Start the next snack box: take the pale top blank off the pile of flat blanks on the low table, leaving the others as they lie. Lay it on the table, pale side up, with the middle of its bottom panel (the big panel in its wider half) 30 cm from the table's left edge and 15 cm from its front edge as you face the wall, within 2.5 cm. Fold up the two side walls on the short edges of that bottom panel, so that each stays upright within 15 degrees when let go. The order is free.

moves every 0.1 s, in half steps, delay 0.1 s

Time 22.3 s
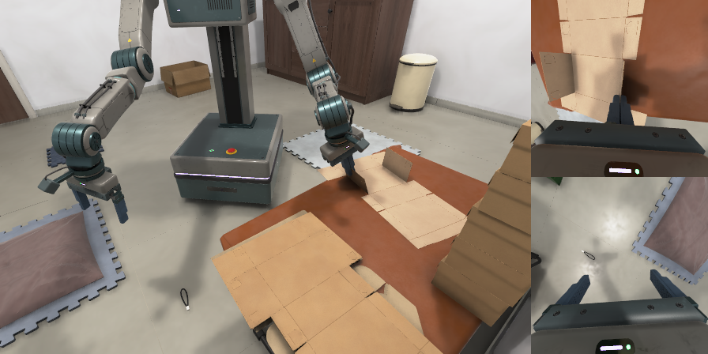C535 R391617381487599503406486531110e397545468 L559615415530594514416533457000e549570497

L500494454478430529500
L502496456476430525500
L506496458475428523500
L509498461473428521500
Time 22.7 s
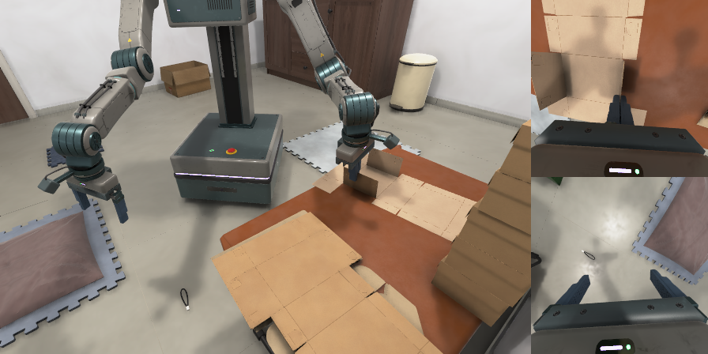C535 R391617381487599503406486531110e397545468 L559615408511599511433516427000e554566492

L516498460474426517500
L520498456476426511500
L527498451479424507500
L532500446479424503500
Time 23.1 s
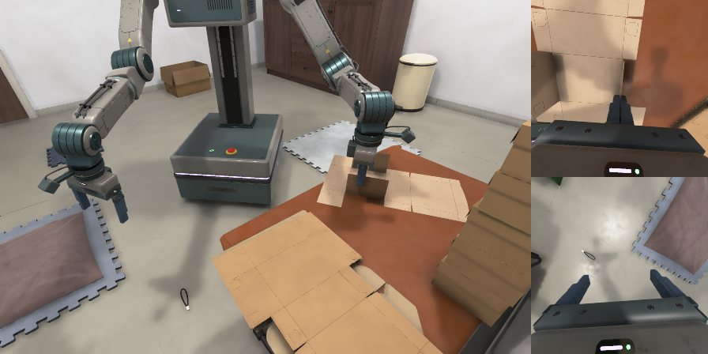C535 R391617381487599503406486531110e397545468 L562615400500600498474498404000e560562491

L540500447482424502500
L545500448482424500500
L555500453484422498500
L560500456484422496500
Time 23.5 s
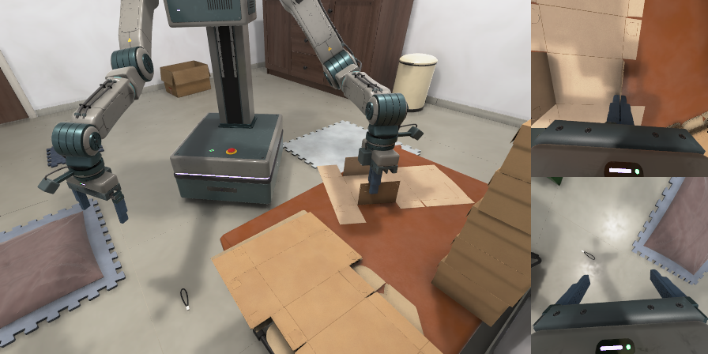C535 R391617381487599503406486531110e397545468 L569615391503599488517488402000e561560487

L562500462487428494500
L557500467489438494500
L546498476491452495500
L532498486495466495540
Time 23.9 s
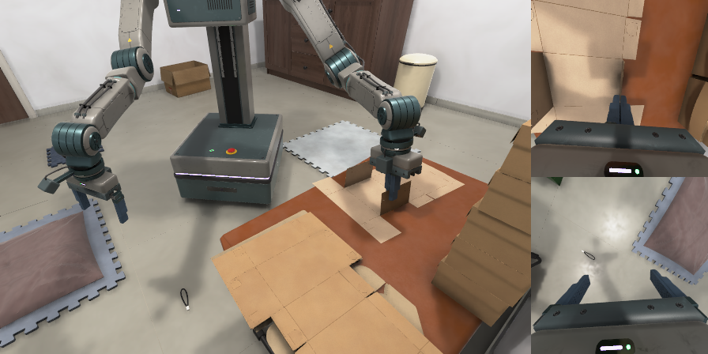C535 R391617381487599503406486531110e397545468 L578615385510598484552481416000e561557483

L517498492496482497540
L508498497498492498540
L502498500498498500540
L500498500500500500539
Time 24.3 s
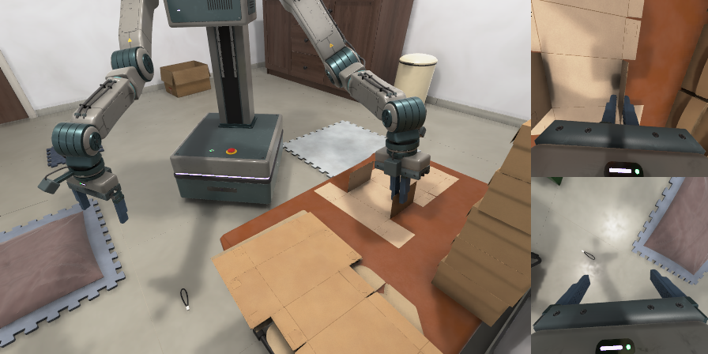C535 R391617381487599503406486531110e397545468 L581615384512598484558480421032e561557482

L498496502500500500500
hold
hold
hold
hold
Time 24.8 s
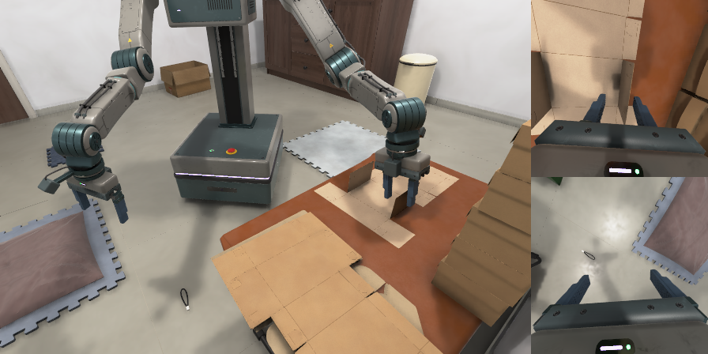C535 R391617381487599503406486531110e397545468 L581615384512598484558480421050e560557482

hold
hold
hold
L498496500
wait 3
L500484502
L500470502
L500446502
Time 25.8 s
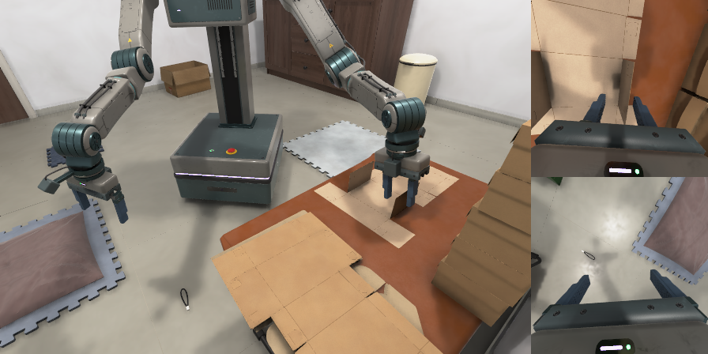C535 R391617381487599503406486531110e397545468 L580615384512598484558480421050e561557482

L500424502
L493406509
L485396520
L473394535
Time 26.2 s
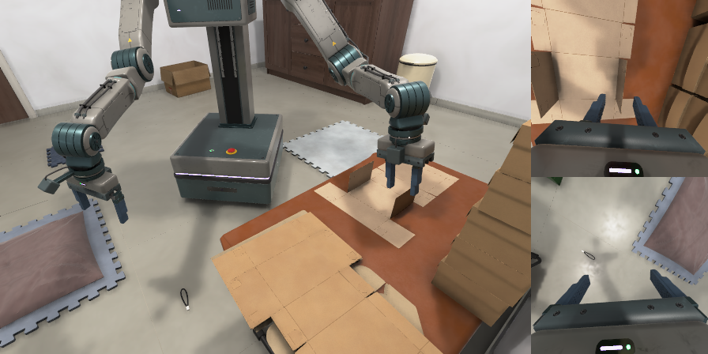C535 R391617381487599503406486531110e397545468 L580603384512598484558479421050e565554484

L468396546
L468414544
L473436537
L483462522
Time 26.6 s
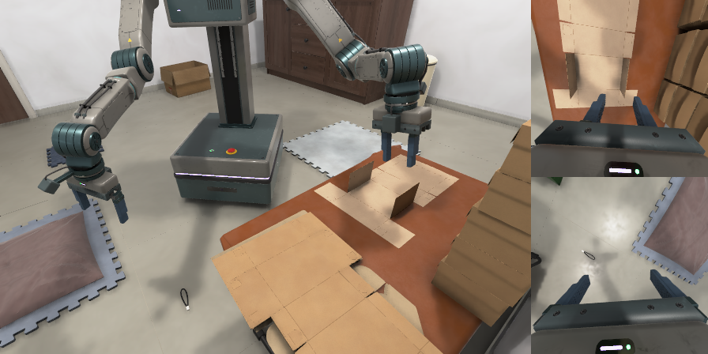C535 R391617381487599503406486531110e397545468 L575587391513598483558479421050e572552489

hold
hold
hold
hold
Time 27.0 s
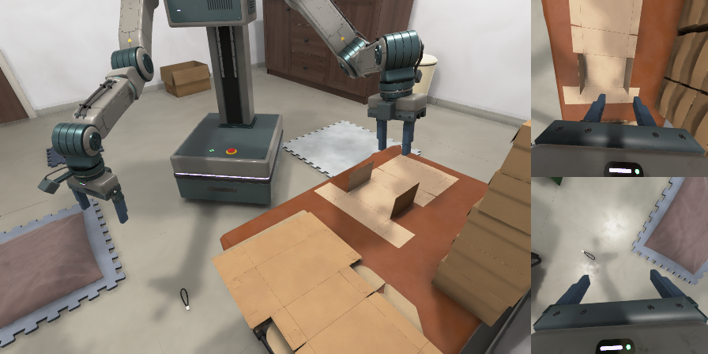C535 R391617381487599503406486531110e397545468 L574584392512598484558480421050e572552489

hold
L500496502
hold
hold
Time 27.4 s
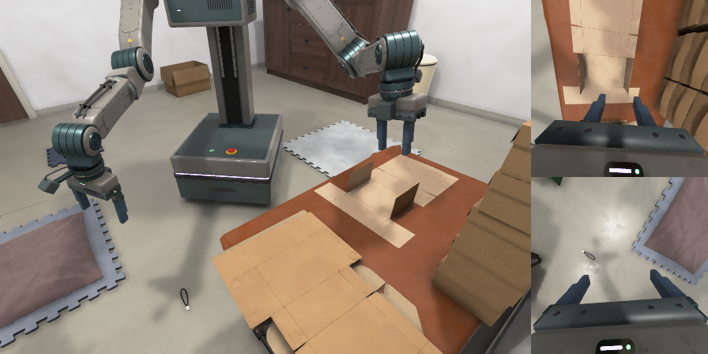C535 R391617381487599503406486531110e397545468 L574584393512598484558480421050e572552489

hold
hold
hold
hold
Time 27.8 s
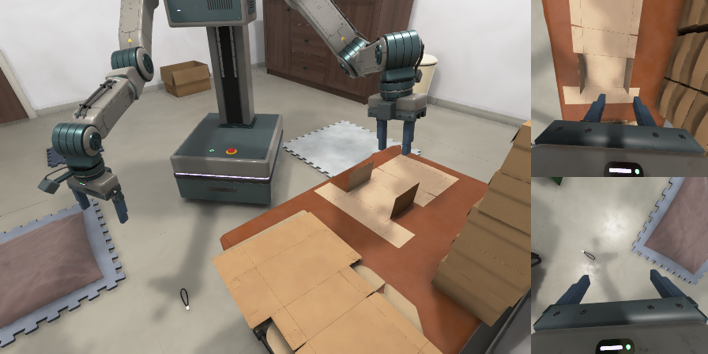C535 R391617381487599503406486531110e397545468 L574584393512598484558480421050e573552489

done
